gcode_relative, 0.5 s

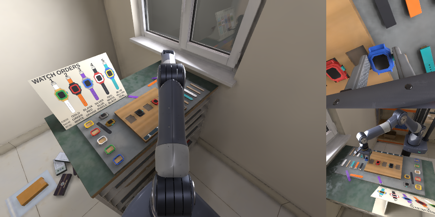R 530 -442 930, 0 1 -100, -9 -100 -1, 41. Base. Head -43 46. Camera 0 96 1530, 50 -47 -72, -69 -73 0

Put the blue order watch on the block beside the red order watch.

G91 G1 X0.2 Y40.9 Z-8.9 A0.2 B-0.3 C6.9 S32.2
